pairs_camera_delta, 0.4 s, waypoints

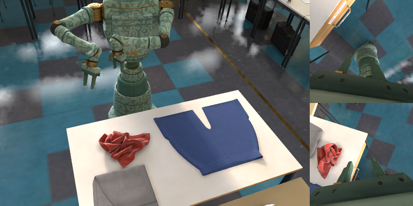R -394 -106 1660, -22 91 34, -81 -36 46, 51. L -241 -229 1847, -4 71 70, -80 -44 40, 51. Base. Camera 2150, 4 -71 -70

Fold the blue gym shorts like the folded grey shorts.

R: position x=+1 y=-1 z=+0 | L: position x=+0 y=+0 z=+0 | base forward=+45 left=-13 turn_left=+2.0
